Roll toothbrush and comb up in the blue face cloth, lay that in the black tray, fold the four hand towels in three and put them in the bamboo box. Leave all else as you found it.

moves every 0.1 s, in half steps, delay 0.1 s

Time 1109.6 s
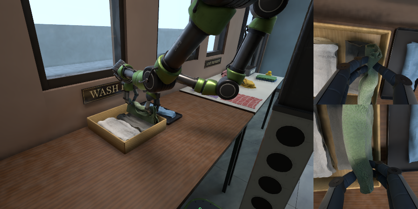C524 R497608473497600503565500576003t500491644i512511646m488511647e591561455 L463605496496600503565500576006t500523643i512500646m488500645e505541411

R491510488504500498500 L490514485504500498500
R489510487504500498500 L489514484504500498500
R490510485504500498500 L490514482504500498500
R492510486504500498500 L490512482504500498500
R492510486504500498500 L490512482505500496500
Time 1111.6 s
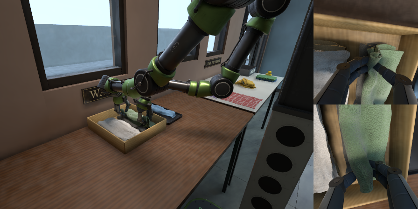C524 R489619463507599515564485575003t500492644i512511646m488512647e582559453 L453618484505599516565485575005t500523644i512501646m488500644e498542404

R497506493 L496508491
R499504495 L499504495501500498500
hold
hold
L503498499
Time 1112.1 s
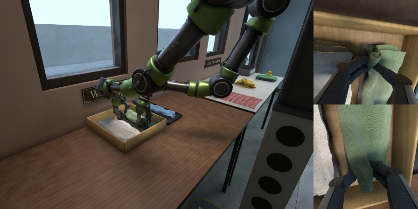C524 R488620462508598516564483575003t500492644i512511646m488512647e581558453 L452620483507598517565483574005t500523644i512501646m488500644e497541404

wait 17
R499496497t500525485i500477489m500476488 L502494497499498502500i500519488m500517490
R498492496497500501500t500514492i500487494m500487493 L502492497t500481493i500509493m500507495
R499492495496500502500t500491500i500508499m500507499 L502492497498498503500t500495499i500488500m500487501
R499494495495500504500t500474501i500523500m500522499 L502494497496500502500t500505502i500479501m500474502
R499496495t500471502i500526500m500524500 L501494498495500504500t500508502i500473501m500474502
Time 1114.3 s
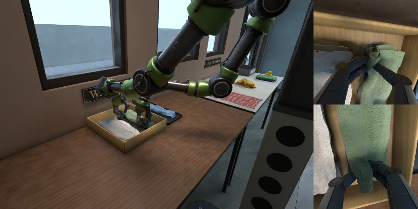C524 R487619461507599515564484575005t500490644i512512646m488513647e580558453 L451619483505599516564484575008t500522643i512497645m488497645e497541404

R499496497496500502500t500476501m500521500 L501494498t500509502i500475500m500476500
R499496497496500502500t500490500i500509500m500509500 L501494498496500502500t500504501i500487500m500490500
R498496496495500504500t500498500i500502500 L502496497496498502500i500496500m500497500
Rm500499500 L501496498495498504500i500502501m500502501
R499498495496500502500m500499500 L502496497
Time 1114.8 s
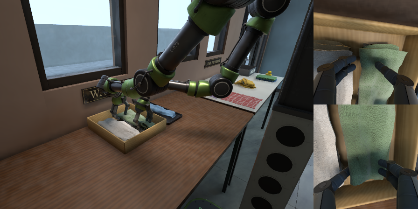C524 R486619460504599511565488575057t500462645i512536647m488536646e581559453 L451618482503599513564488576042t500530646i512470646m488470646e499542404

R500498496496500502500t500501500 L501494498495500504500
R499496495495500504500 Li500501500m500501500
R498496496 L499496497495500504500
R498496496495500504500 L499496497
R498498496 L501494498496500502500
